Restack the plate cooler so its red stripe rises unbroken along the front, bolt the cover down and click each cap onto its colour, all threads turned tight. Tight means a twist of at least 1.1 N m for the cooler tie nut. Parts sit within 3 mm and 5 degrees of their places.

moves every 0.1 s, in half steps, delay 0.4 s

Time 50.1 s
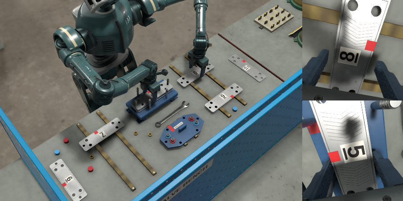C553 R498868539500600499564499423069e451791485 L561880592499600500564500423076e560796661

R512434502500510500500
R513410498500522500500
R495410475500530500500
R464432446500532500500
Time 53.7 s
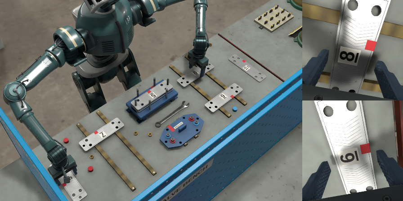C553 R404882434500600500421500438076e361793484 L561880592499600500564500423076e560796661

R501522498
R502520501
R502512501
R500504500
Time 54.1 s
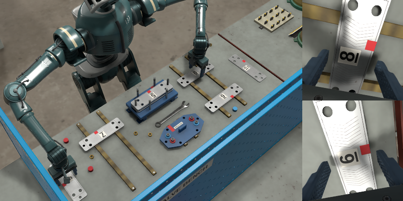C553 R404883433500600500421500438076e361793484 L560880592499600500564500423076e560796661

hold
R500500500500500500460
R500500500500500500460
R500500500500500500460
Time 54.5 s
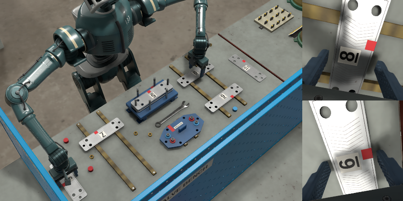C553 R404887433500600500421500438076e363794483 L561880592499600500564500423076e560796661

R500500500500500500460
R500500500500500500490
R500500500500500500490
R500500500500500500490
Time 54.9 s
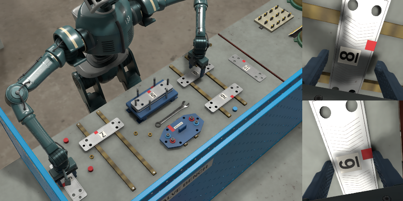C553 R404887433500600500421500438063e363794483 L561880592499600500564500423076e560796661

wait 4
R505478504500498500500
R512456510500492500500
R531440526500480500500
R545440543500468500500
R556446555500462500500
R558454562500460500500
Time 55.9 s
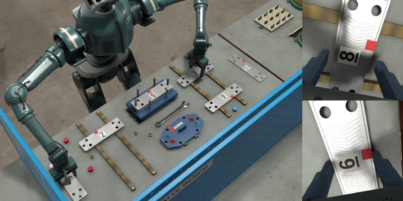C553 R405884434500600500422500437063e362794483 L561880591499600500564500423076e560796661

R558462565500460500500
R558464567500460500500
R559466570501462498500
R560466569501462498500e517488489 Le500502500
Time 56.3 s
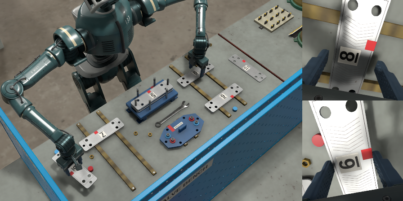C553 R414873443500600499438499421063e359792486 L561880592499600500564500423076e560796661

R560466569502460501500
R558464567502460501500
R557466569500460500500
R558466567500460500500
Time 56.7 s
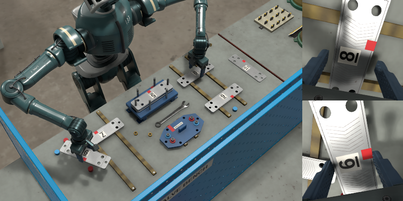C553 R426865457500600499463499407063e359791486 L561880592499600500564500423076e560796661

R560468569500460500500
R561470570501462498500e559478474
R559472570503462500500 Le504494498
R560472569502462501500
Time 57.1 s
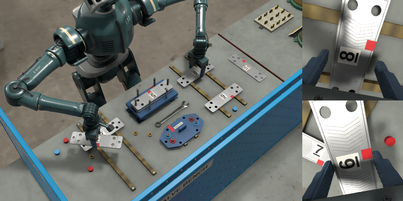C553 R438858471500600499491499400063e365788482 L561880592499600500564500423076e560796661

R561474570500460500500
R561476570501460498500
R560478571501460498500
R561480570500460500500
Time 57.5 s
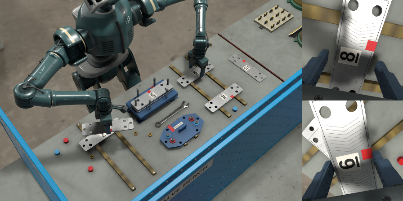C553 R451852485500600499519499402063e376784476 L560880592499600500564500423076e560796661

R561482570500460500500
R563482571500462500500
R562484573500462500500e600482508
R563486571501460498500e601484517
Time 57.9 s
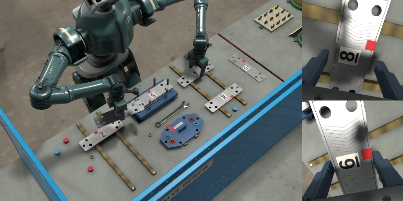C553 R464847500500600499546499411063e393780472 L560880592499600500564500423076e560795660

R563488571501460498500e598490523
R563488571501460498500e596492529
R563492571500460500500
R563496571500462500500
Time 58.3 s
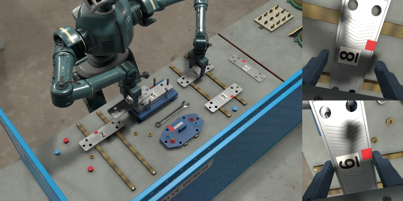C553 R477844515500600499569499428063e414777472 L560880592499600500564500423076e560795660

R561508570500462500500
R557518563501462498500
R541532545501468498500
R521538525501470498500
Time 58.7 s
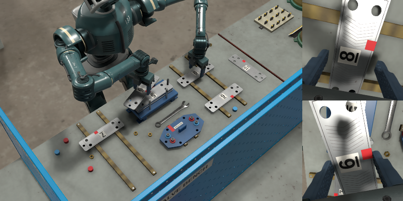C553 R490842530500600499587500451063e435775477 L560880592499600500564500423076e560795660

R506528508500442500500
R502514501500406500500
R501504498500388500500e500502500
R500502500500386500500
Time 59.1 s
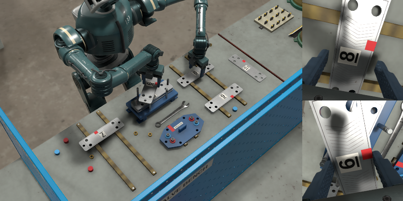C553 R500847541500600499596500474063e451778486 L561880592499600500564500423076e560795660

R500502500500384500500
R499504502500384500500
R498504499500384500500
R498504499500384500500
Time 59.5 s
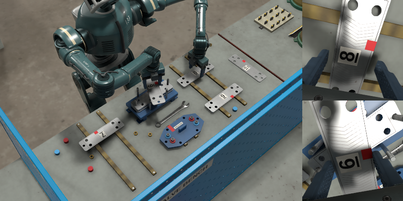C553 R501850541500600499593500538063e452781486 L560880592499600500564500423076e560795660

R500504500500384500500
R500504500500384500500
R500502500500384500500e500502500
R500502500500392500500
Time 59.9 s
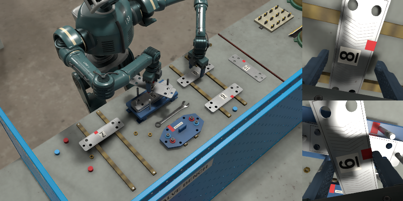C553 R501851541500600499535501594063e452783486 L560880592499600500564500423076e560795660

R500502500499430502500
hold
R500500500500496500500
hold
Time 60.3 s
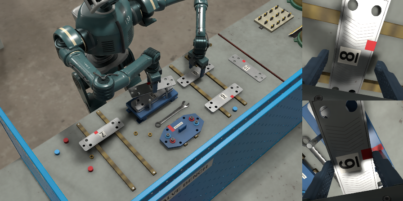C553 R501852541500600499455501589063e452785486 L560880592499600500564500423076e560795660

hold
R500510500
R500522500
R500530500
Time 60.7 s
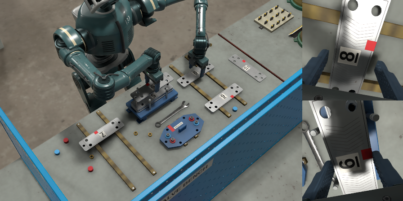C553 R501852541500600499437501578063e452785486 L560880592499600500564500423076e560795660

R500534500498498499500
R500544500
R500550500500500500500
R500542500
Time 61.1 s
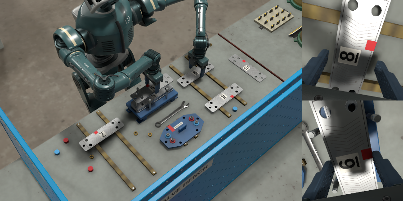C553 R501855541500600499437501578063e452786486 L560880592499600500564500423076e560795660

R500528500
R500512500
hold
R500500500
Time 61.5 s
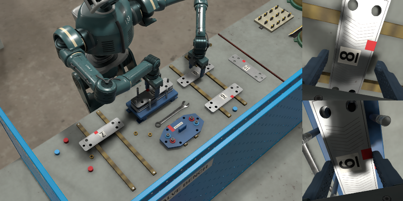C553 R501864541500600499437501578063e453791487 L560880592499600500564500423076e560795660

hold
R500500500500500500513
hold
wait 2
R500496500
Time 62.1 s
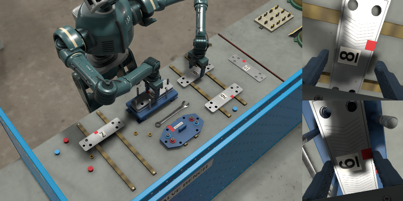C553 R501867541500600499437501578063e453793487 L560880592499600500564500423076e560795660

R499476502500504500500
R497452500500510500500
R488424493500518500500
R476410482500524500500
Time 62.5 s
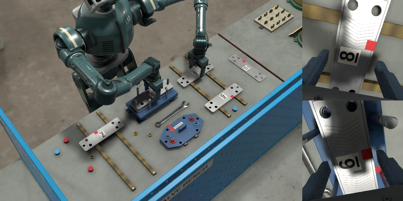C553 R501867541500600499437501578076e453793487 L560880592499600500564500423076e560795660

R453422463500530500500e445446469
R430448446500532500500e418458457
R416476435500534500500e399480452
R413496429502534501500
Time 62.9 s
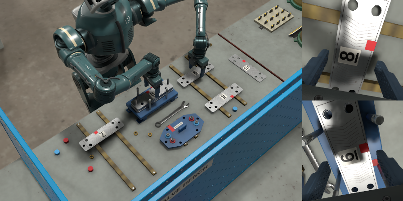C553 R500858541500600499442501582076e452788486 L561880592499600500564500423076e560795660

R413512429500534503500
R413522432500534503500
R415530434499534502500
R416538432500534500500
